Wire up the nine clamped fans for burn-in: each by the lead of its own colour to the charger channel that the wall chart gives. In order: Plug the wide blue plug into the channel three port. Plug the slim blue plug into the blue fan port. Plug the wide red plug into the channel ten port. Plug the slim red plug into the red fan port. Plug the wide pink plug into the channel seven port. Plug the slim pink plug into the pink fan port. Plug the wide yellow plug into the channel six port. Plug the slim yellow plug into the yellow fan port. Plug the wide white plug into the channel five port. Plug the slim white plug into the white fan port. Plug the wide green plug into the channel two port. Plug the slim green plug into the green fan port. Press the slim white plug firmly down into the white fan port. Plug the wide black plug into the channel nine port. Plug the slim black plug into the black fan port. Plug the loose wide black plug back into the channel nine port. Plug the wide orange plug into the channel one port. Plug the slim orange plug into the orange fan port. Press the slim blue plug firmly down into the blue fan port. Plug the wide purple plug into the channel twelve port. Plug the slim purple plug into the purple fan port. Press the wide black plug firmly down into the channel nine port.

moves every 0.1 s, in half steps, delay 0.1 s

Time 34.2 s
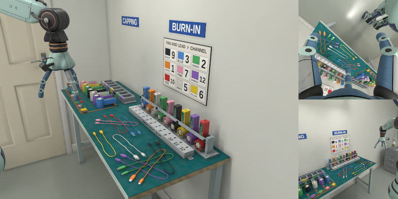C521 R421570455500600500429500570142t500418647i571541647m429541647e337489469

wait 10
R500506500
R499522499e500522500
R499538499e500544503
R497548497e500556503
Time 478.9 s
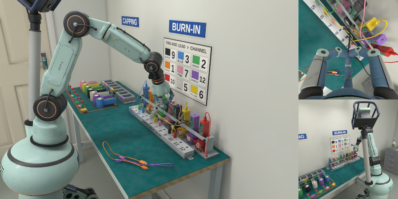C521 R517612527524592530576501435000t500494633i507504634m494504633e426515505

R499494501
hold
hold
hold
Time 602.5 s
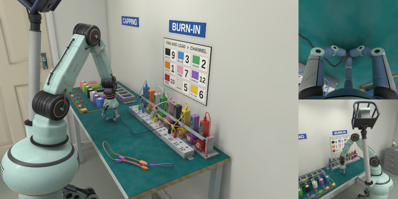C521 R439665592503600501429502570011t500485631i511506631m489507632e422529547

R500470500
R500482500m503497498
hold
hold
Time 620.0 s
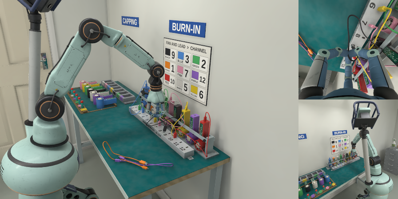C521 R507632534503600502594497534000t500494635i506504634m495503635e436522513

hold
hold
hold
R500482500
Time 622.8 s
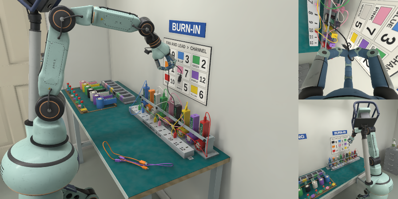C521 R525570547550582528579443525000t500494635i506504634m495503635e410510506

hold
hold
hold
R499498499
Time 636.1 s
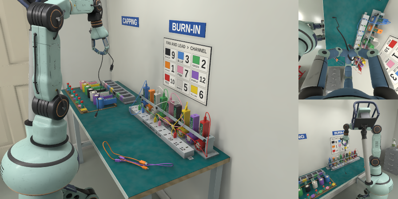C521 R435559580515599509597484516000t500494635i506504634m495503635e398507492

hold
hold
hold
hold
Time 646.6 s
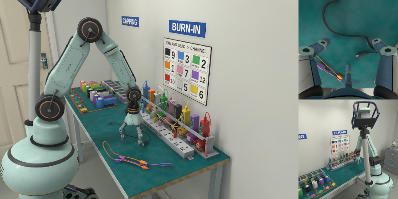C521 R478658522499600500600501500106t500438647i552530648m448530647e435521513

hold
hold
Ri501500500
hold
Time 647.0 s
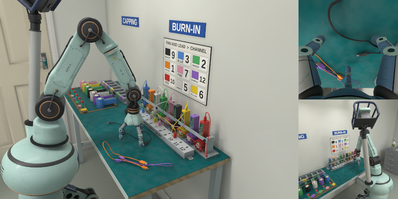C521 R478658522500600500600500500124t500430647i560535647m439535647e435521512

hold
hold
hold
hold
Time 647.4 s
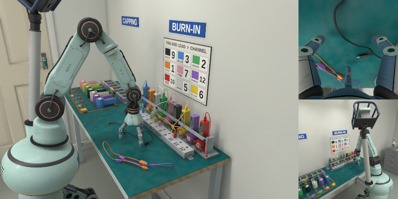C521 R478658522500600500600500500125t500430647i561535647m439535647e435521513

hold
hold
hold
R495482507t500511500i491495500m509495500
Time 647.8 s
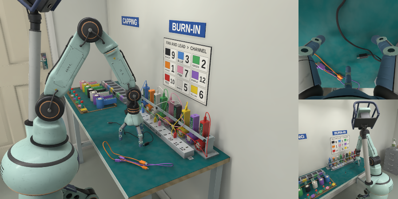C521 R478658522500600500600500500125t500430647i561535647m439535647e435521512

R491460517500498500500t500512500i490494500m510494500
R483440529500484500500t500510500i490494500m509495500
R476432541500468500500t500505500i490494500m510495500
R465442554500452500500t500503500i489494500m510494500
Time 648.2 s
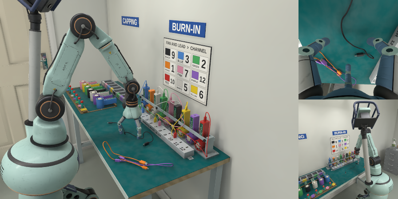C521 R475648526500600500600500508101t500442647i550529647m449529647e427517512

R458460563500440500500t500504500i490494500m510494500
R458480563500436500500t500507500i490494496m510494497
R459492562500434500500t500509499i490494491m510494492
R459498559500434500500t500509500i488493487m510494489
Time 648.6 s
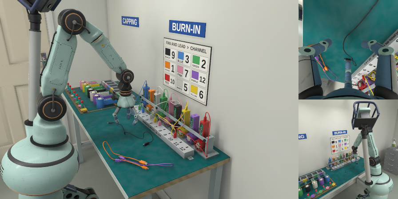C521 R466641540501600500586499550076t500448647i537521644m462522645e417513512

R461500558501436501500t500511494i490494490m510494489
R462500554501436501500t500512491i490495495m510494493
R462500554500434500500t500512488i491495498m509495496
R462500554501436499500t500512491i495497499m506497499
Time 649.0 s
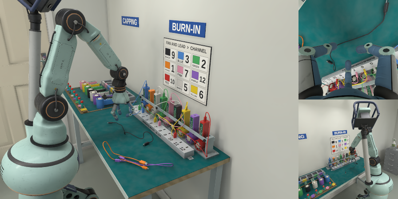C521 R458640552501600500552500586046t500463640i524514633m475514633e415512514

R464500555501438499500i495497500m505497500
R464500555500436500500t500506498m504498500
R461500555500436500500t500504500m503498500
R458502558500434500500t500505500
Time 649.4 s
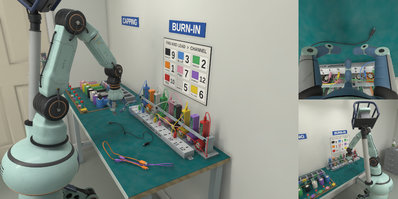C521 R450640564503600500506500600030t500473633i518510633m481511633e414513517

R459506559500436500500t500504500
R459520562500436500500t500503499i498499499m502499499
R459536562500438500500t500504498i495497497m504498497
R467554550500446500500t500501499i498499499m501499499
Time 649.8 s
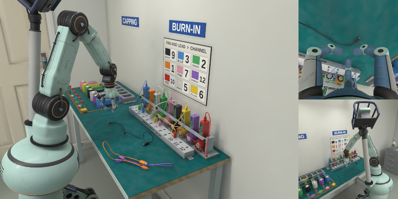C521 R441643577503600500458501591024t500478632i517510632m483510632e414515524

R477564534500458500500t500502500i497498499m503498499
R486558521500478500500t500501502i503502502m498501502
R492544512t500501501
R496524504
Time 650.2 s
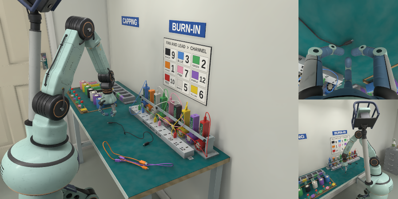C521 R436656584503600500436502577021t500481632i515509632m485509632e418521536

hold
hold
hold
R505518490500508506500
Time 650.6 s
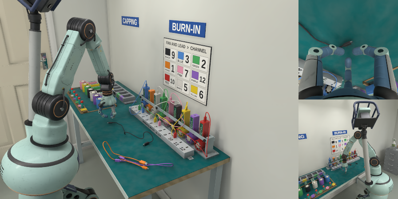C521 R436658585503600501437502577023t500481632i517510633m483510633e418523539

R505536482500514508500
R503538486500510506500
R500530494500504503500
R499524499
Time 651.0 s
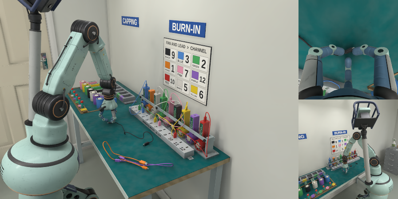C521 R437664582499600500442499581023t500481632i517510633m483510633e422526541

R500516500
R500510500
R500506500
hold
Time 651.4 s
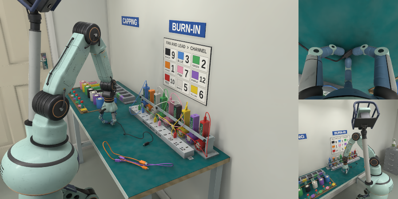C521 R436667582499600500442499582023t500481632i517510632m483510633e423528544

hold
R503504500t500505500m504498500
R503506500
Rt500505500i500500501m505498500
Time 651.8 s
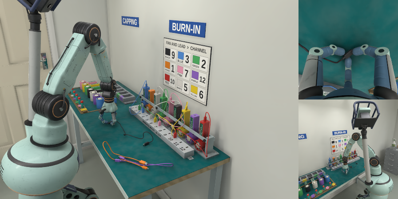C521 R436667582499600500442499582021t500483632i518511632m485509633e423528544

Rt500499500i501500501m505497500
Rm502499500
Rt500502499i498498500m502498498
R500504500t500505497i495497498m504497496
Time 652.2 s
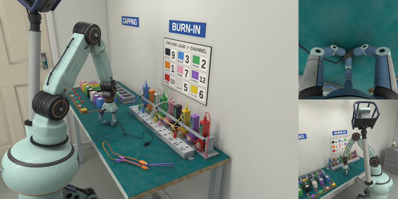C521 R437668582498600500442499582019t500484633i518511631m488507633e423528544

R500502500t500506497i494496498m505497496
R500496500
R501486501t500504498
R501476501
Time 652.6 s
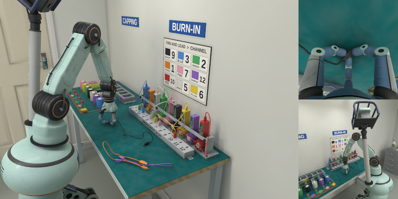C521 R436667582499600500442499582016t500486632i517510631m489507632e423528544

R500468500t500502499i498498499m502497498
R499464499
R500468500
R500482500
